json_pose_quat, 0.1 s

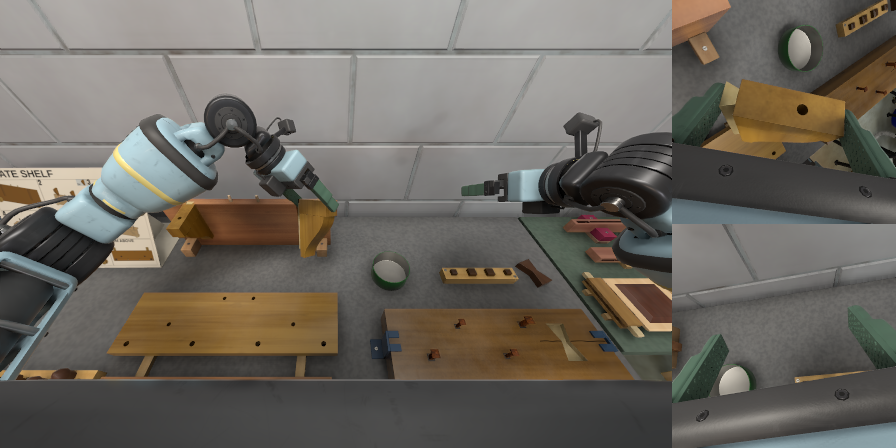R 505 -325 1114, 74 5 -67, 8 -100 0, 110. L 496 46 1084, 2 -55 -83, -57 -69 44, 99. Base. Head 0 47. Camera 142 0 1399, 68 0 -73, 0 -100 0
{"right": {"position": [0.505, -0.325, 1.114], "rotation": [0.014, -0.912, -0.035, -0.408], "gripper": 0.110}, "left": {"position": [0.496, 0.046, 1.084], "rotation": [0.271, 0.915, -0.282, 0.097], "gripper": 0.099}, "base": [0.000, 0.000, 0.000], "head": [0.000, 0.820]}

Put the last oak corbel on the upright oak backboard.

{"right": {"position": [0.504, -0.325, 1.115]}, "left": {"position": [0.499, 0.056, 1.091], "rotation": [0.283, 0.882, -0.351, 0.134], "gripper": 0.083}}
